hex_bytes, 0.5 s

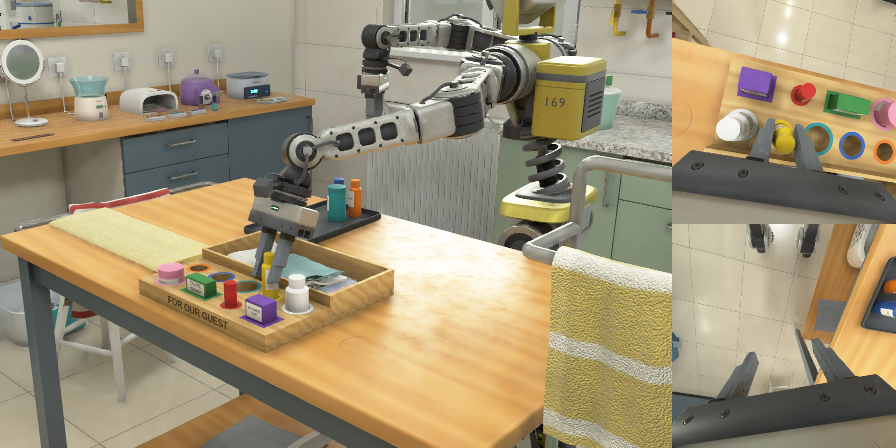R 103 370 2030, 0 100 -1, -29 -1 -96, 75. L -110 478 1211, -27 92 -28, -73 0 69, 26. Base. Camera 553, 0 31 95, 100 -1 0

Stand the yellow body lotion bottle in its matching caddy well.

80080080080080080051B7C97FE886800800800C8F800800800
